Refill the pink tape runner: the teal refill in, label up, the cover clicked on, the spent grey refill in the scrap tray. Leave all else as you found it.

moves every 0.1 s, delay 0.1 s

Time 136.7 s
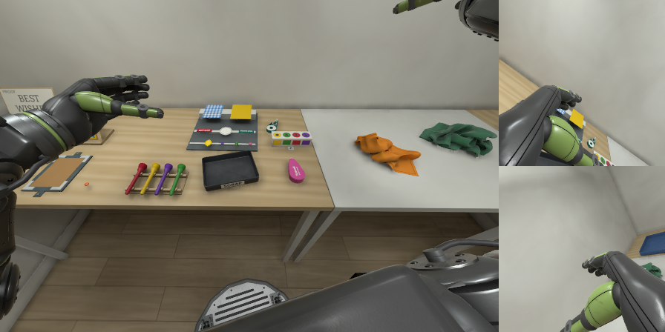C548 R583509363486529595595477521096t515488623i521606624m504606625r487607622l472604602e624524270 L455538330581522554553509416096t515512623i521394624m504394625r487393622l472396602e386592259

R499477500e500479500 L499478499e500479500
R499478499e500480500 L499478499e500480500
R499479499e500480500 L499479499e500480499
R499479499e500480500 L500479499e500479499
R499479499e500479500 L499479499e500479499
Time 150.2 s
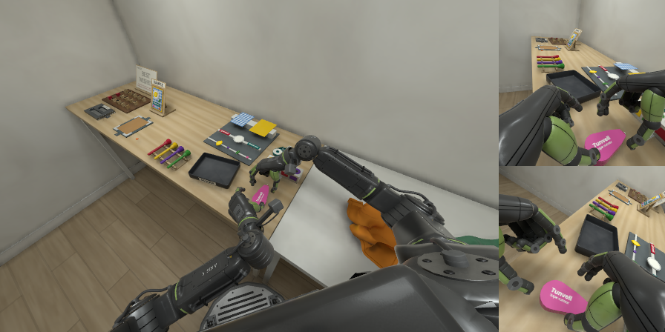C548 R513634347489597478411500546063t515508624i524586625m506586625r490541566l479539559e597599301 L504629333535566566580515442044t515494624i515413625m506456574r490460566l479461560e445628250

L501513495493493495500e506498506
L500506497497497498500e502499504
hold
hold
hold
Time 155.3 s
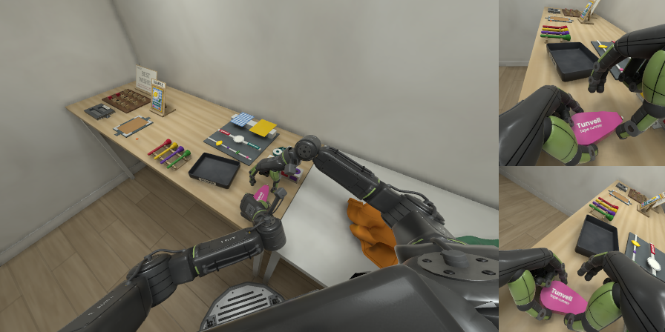C548 R513634346489597478411500546063t515508624i524586625m506586625r490541566l479539559e597599300 L510643340535571562587500451034t515488624i515421626m506456574r490460566l479461560e446618270

Lt502469493i503529492l501500497
Lm500500497r500500497
Lt503468493i504531492m500500497r500500497l501499497
Lt502469493m500500497
Lm500500497r500500497
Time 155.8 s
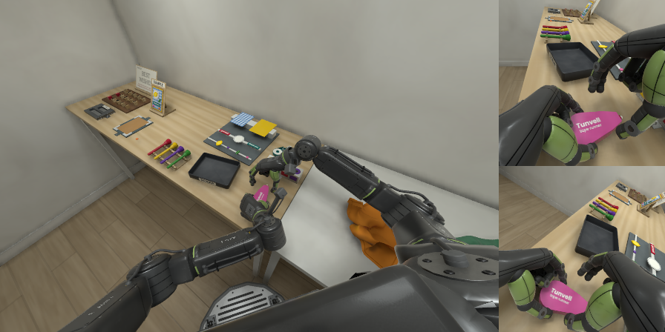C548 R513634346489597478411500546063t515508624i524586625m506586625r490541566l479539559e597599300 L510643340535571562587500451031t515486624i515423625m506456569r491460562l479460556e446618270

Lm500500497r500500497l500500498
hold
R499503497 Lt503468492m500500497r499499497l500500498
R499509494
R499518492 Lm500500497l500499498
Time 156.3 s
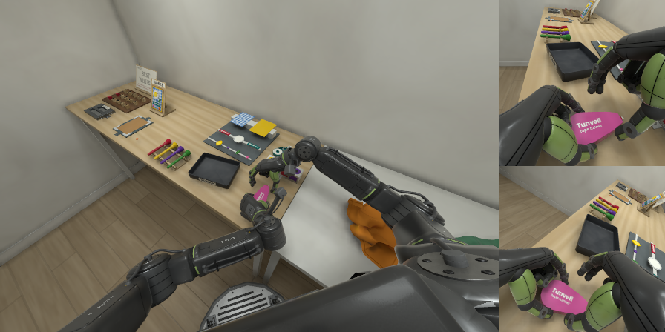C548 R513635346489597478411500546063t515508624i524586625m506586625r490541566l479539559e597599300 L510643340535571562587500451031t515486624i516423626m506456565r490459558l479460553e446618270

R499524492
R499525495 Li502531491m500499498r500499499
R499522498
R499516499
R499510498 Lr500498499
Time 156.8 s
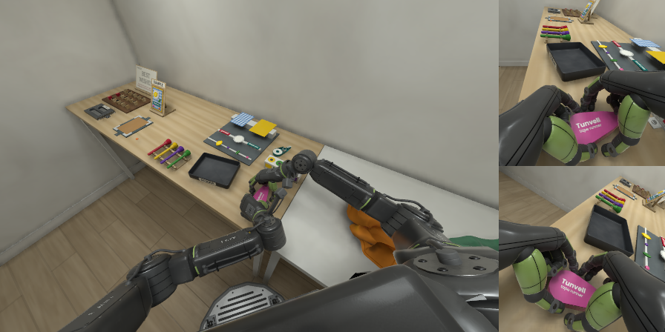C548 R513647344489597478411500546063t515508624i524586625m506586625r490541566l479539559e597603296 L510643340535571562587500451031t515485624i514423625m506455562r490458557l478459551e446618270

R500506498
Rm500502501
hold
Rm500503502
Rt500501500m500501501
R501501497t500511500i500495500m500496501r500500499l500500499
R501497497t501522498i499490500m499490500r500500497l500500498
R500497497t502536493i499482498m499482497l500500497
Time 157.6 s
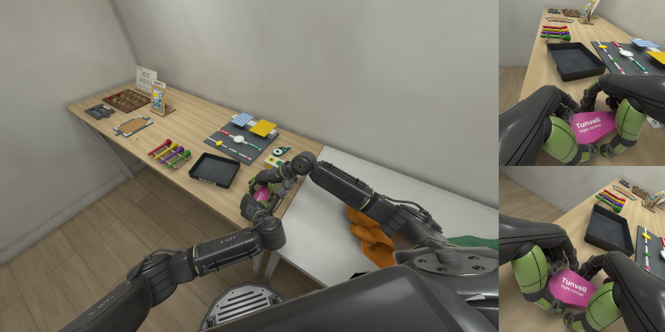C548 R513647344488597479411499546060t516509624i524585625m507585625r490541566l479539559e597603296 L510643340535571562587500451031t515485624i514423625m506455562r490457556l478459551e446618271

Rt503540487i498475496m499478494r500500497
Rr500500497l501501498 Lt500469493
Rt504539485i499477495m500478493r500500497l501501498
Rt504539484m500478493r500500497l501501498
Rr500500497l500500498
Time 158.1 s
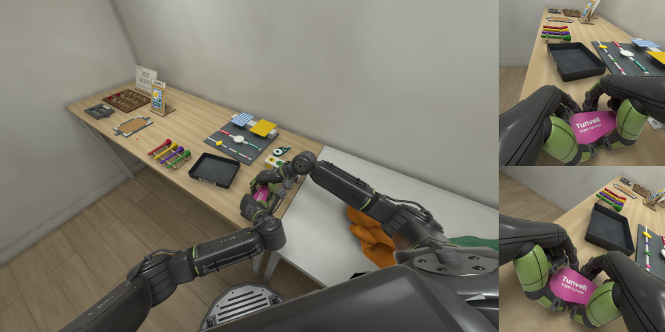C548 R513647344489597479411500546040t515522624i522578625m506576624r490541562l479540555e597603296 L510643340534571562587500451031t515486624i514423625m506455562r490457556l478459551e446618270

Rl500500498
Rr500501497l500500498
Lt501463490i506535489
R498499498 L500499500t502457486i507541485
R498500498r500501498l500501499 L500498500t502456485i507542484
R498502497 L500496501t503456485i507542483
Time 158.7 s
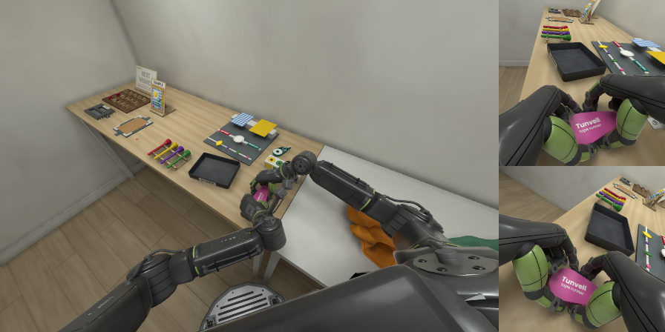C548 R513647344489597479411500546039t516522624i523578625m507575624r490541557l479540552e597603296 L510643340534571562587500451031t515485624i514424625m506455562r490457556l478459551e446618270

R498504497 L501494501i506543483
R499505496 L501493501
R499507496 L501491501
R499508496 L501490501
R499509496 L502489501
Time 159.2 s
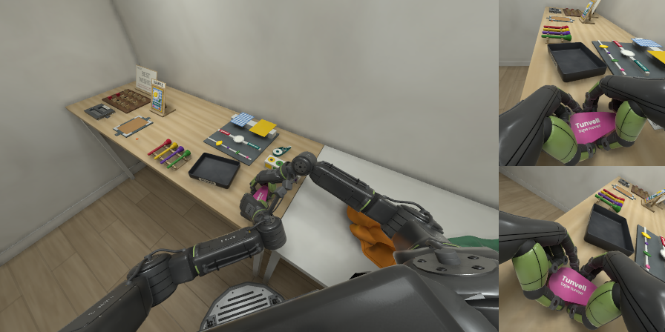C548 R513648344488597479411499546039t517521624i522577625m507574624r490542556l478541551e597603296 L510642340534572561587500452030t512484624i515423625m506455562r490457556l478459551e446618270

R499510495t502540484i499477495m499481494r499501499 L502492500
R499511495 L501493501500501500500
R499512495 L499494501e498496505
L499495501t508458486e498494507
R500513495 Le499496505
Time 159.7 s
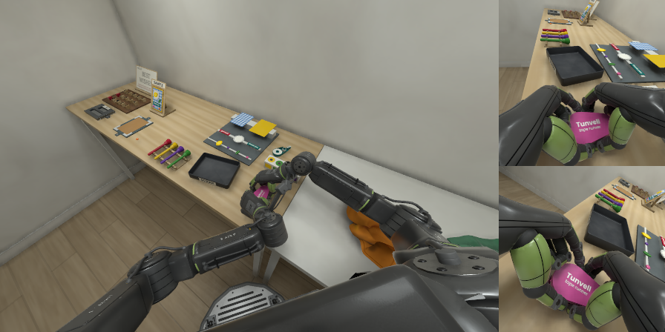C548 R512648345488597480411499546039t517521624i523577625m507574623r490543556l478541551e596604297 L511638341535571561587500451030t511484624i517422626m506455562r490457556l478459551e446617272

L499498500
L499499500
Lt508457485
hold
hold
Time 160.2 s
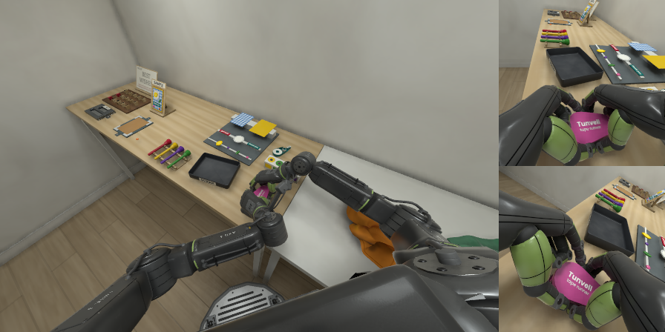C548 R512648345488597480411499546039t518521624i523577625m507574623r490543556l478541551e597604297 L511638341535571561587500451030t512484624i517423625m506455562r490457556l478459551e446616274

hold
L499500501
hold
hold
hold
R500504496t502537486i499480495m499483495 Lt507461488i504540486
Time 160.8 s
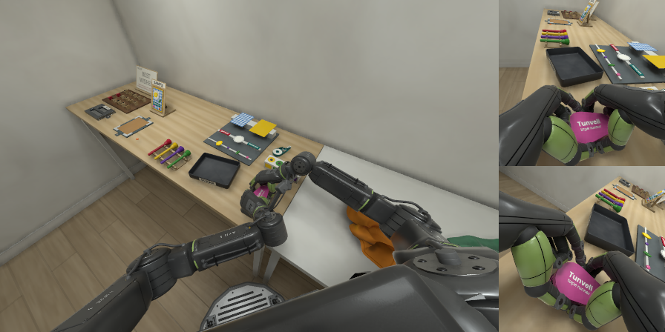C548 R512648345488597480411499546039t518521624i523577625m507574623r490543556l478541551e597604297 L511638341535571561587500451030t514484624i517423625m506455562r490457556l478459551e446616274

R501497496t501527492i500485497m499487497 Lt507463489i503538487
R500496497t500510498i500495499m500495499 Lt506465490i504536489
Rt500499500i500501500m500501500 Lt502466490i506533490
Rt500497500i500503500m500502500 Lt500466491
Rt500496499i500505500m500504499 Lt499467492i505532491
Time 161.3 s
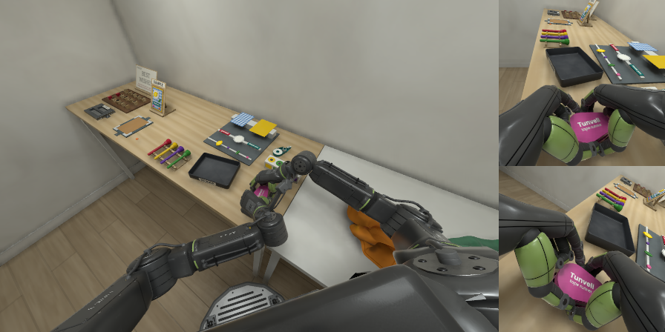C548 R513647344489597478411500546043t517519624i522578625m507576624r490543556l478541551e597603296 L511638341535571561587500451030t519485624i514423625m506455562r490457556l478459551e446616273

Rt499486499i501512500m500512500r500498505l500499502 Lt499468492i504532491
Rt498488500i501512500m500512501l500498505
R500498499t498492501i501510500m500506502r500498510l500499504 Lt501468492
Rt499499501i501500500r500499508 L499498499
R500495500t499502500i500494500r500500509l501500502 L499496499
